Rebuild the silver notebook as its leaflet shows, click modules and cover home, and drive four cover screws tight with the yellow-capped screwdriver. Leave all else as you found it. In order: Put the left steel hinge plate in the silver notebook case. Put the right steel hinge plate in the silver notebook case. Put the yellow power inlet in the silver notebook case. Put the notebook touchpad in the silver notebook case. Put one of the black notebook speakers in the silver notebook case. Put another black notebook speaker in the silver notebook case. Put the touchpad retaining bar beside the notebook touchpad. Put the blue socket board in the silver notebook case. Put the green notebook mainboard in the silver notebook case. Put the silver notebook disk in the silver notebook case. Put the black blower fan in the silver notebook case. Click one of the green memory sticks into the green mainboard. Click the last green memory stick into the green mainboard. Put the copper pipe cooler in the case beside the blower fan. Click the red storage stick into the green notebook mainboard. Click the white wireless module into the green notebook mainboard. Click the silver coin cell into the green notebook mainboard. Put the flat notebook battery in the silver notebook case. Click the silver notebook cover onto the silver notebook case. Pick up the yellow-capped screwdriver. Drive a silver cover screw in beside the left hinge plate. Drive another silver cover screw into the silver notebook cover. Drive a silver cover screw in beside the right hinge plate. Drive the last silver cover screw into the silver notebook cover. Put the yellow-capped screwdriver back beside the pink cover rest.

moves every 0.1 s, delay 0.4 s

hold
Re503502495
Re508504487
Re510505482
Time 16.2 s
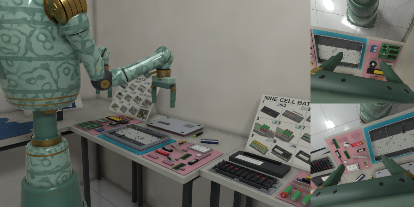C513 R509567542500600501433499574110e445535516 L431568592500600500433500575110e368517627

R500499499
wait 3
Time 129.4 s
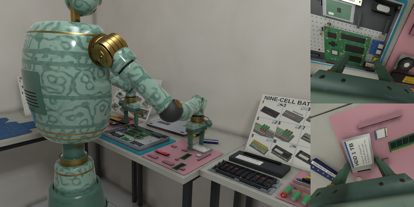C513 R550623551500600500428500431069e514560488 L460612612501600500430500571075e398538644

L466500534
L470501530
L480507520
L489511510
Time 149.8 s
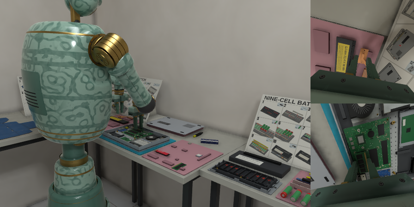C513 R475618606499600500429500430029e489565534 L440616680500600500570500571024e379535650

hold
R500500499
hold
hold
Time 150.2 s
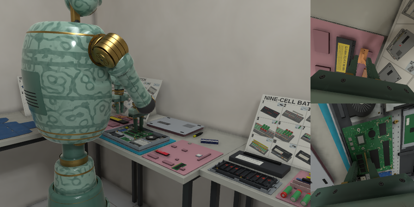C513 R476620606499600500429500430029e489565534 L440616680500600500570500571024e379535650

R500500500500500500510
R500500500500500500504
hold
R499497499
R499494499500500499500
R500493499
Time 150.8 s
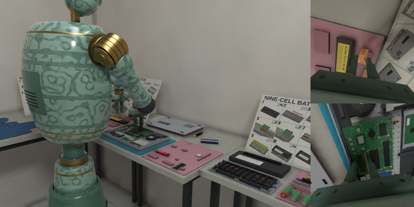C513 R476620606499600501429500430033e489565534 L440616680500600500570500571024e379535650

R500494500
hold
hold
R500499500
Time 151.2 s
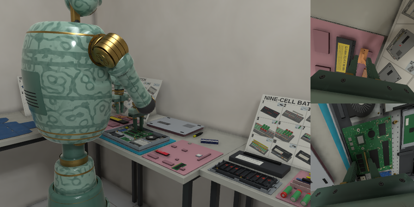C513 R475619606500600501429500430033e489565534 L440616680500600500570500571024e379535650

hold
R500499500500500500467
R500500501
R501500503
hold
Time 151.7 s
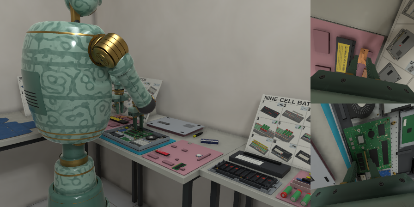C513 R476617606500600500429500430033e489564534 L440616680500600500570500571024e379535650

R500500500
R499503499
R500506499
R500507500
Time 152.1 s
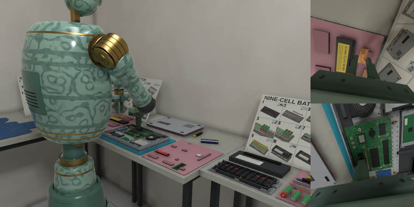C513 R476618607500600500429500430000e489564535 L440616680500600500570500571024e379535650

R500507500
R500508500
R500509499499500500500
R500509499
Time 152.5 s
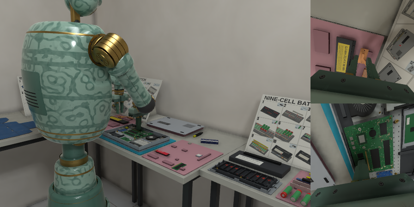C513 R476619607500600501429500430000e489564535 L440616680500600500570500571024e379535650

hold
hold
R500499499
R500488498500501500500
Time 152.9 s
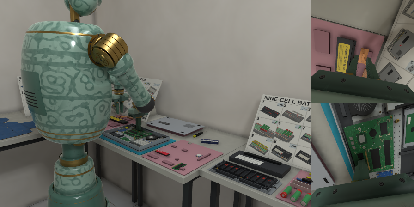C513 R476619607500600500429500430000e488564535 L440616680500600500570500571024e379535650

R504479492500504500500
R509476482500507500510
R515485470500512500508
R521495460500517500504e515512462
R524500453500520500500e516513455
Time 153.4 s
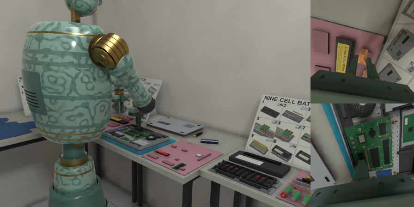C513 R476615606500600500427500431000e490564534 L440616680500600500570500571024e379535650

R525500449499521500505e518509452
R526500449499521500500e518505451
R526500449499521500504
R525500449499522500500
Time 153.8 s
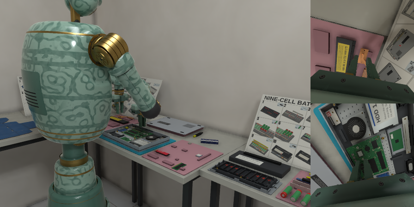C513 R485611588500600501412501452016e496569519 L440616680500600500570500571024e379535650

R525500449499522500505
R526500450500521500500e510492448
R526500449500521500505e507490447
R526500449499521500500e506485448
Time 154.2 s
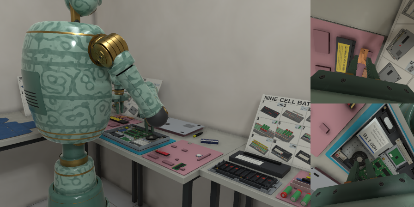C513 R494611569500600501403500478020e503569498 L440616680500600500570500571024e379535650

R526500450499521500504e505481449
R526500450500521500500e503477449
R525500449500521500505e502473450
R525499450500521500500e501469453
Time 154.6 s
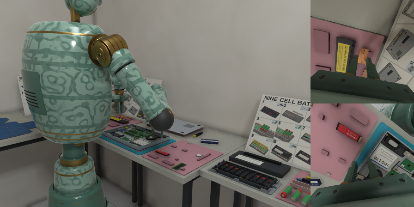C513 R506611546500600500401500512034e507565476 L440616680500600500570500571024e379535650

R525499451500520500505e500465457
R524500452499520500500e499463461
R523501454499519500500e499463467
R520504461500516500500e497470475
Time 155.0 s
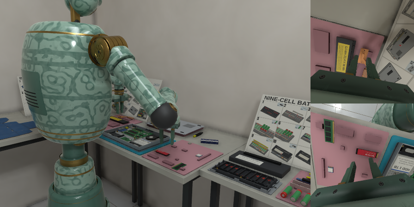C513 R517611524500600501409500542044e507554454 L440616680500600500570500571024e379535650

R515507471500513500500
R509512482500508500500
R504516492499503500503
R500512497
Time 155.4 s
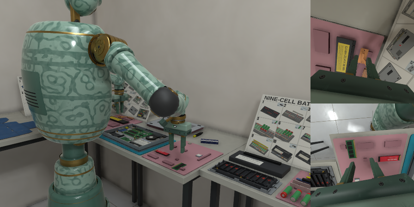C513 R525612508500600501422499563044e506539440 L440616680500600500570500571024e379535650

R500504499
hold
hold
hold
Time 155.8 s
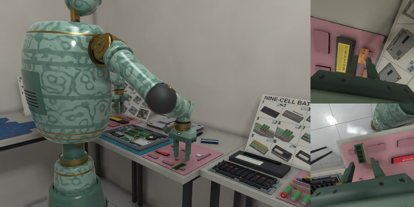C513 R528617503500600500427500568047e504539439 L440616680500600500570500571024e379535650

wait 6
R499508500501500500489
R499515500
R499516499
R500511499
R500506499
